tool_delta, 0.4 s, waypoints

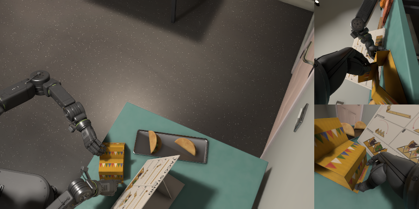R -191 1580 538, 0 91 42, 100 0 0, 43, tips 15 1 105, 14 76 106, 5 37 61, -8 34 54, -18 33 49. L -232 1513 649, 69 63 -34, 0 48 88, 1, tips 13 -40 103, 17 -53 104, 3 -53 104, -10 -53 101, -23 -53 92. Base. Camera 1592, 0 87 50, 100 0 0

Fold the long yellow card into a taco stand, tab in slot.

R496500511501499500497t498503500i498499500m500500501r500499501l500500500 L505497508490500510499t502487494i500507498m500508496r500500500 B500500500
